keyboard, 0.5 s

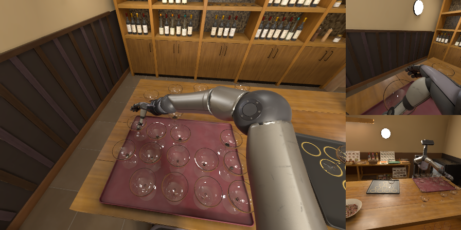R -169 438 399, -64 71 -29, -41 0 91, 81, tips 13 -19 99, 18 97 99, 3 98 101, -11 98 97. Base. Camera 1497, 0 72 69, 100 0 0

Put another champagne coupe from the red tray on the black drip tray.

> f19
